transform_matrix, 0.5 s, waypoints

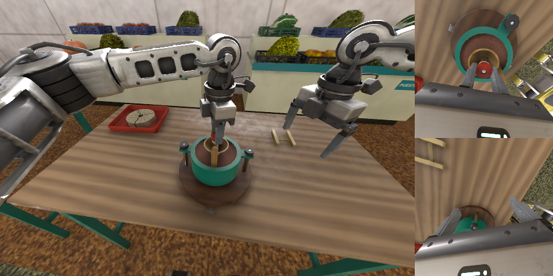R 418 -238 197, 0 0 -100, -90 -43 0, 110. L 435 -4 177, 0 0 -100, -96 -28 0, 32. Base. Head 3 41. Camera 124 5 440, 75 5 -66, 6 -100 0
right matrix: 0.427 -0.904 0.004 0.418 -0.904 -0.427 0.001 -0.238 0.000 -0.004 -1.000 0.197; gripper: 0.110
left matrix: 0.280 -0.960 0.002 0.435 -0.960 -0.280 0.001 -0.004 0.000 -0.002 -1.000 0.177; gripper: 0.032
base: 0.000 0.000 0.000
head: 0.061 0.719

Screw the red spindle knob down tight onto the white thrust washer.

left matrix: -0.707 -0.708 0.002 0.435 -0.708 0.707 -0.001 -0.004 -0.001 -0.002 -1.000 0.177; gripper: 0.000
